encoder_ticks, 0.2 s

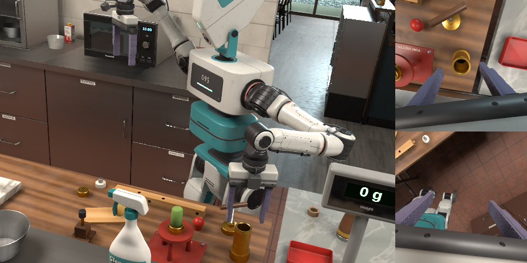R joints -20 139 53 96 139 -103 43, 365 -246 404, 0 0 -100, 0 -100 0, 128. L joints 133 97 -121 106 -91 103 70, 334 514 144, 0 0 -100, -86 51 0, 84. Torso joints 394. Camera 1078 1268 885, -53 -73 -42, -83 55 9
1822,3626,2651,3139,3625,882,2537,128,3557,3147,675,3258,1015,3215,2845,84,394

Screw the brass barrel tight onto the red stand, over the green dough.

1822,3626,2651,3139,3625,882,2537,128,3537,3154,663,3263,1004,3185,2844,62,394
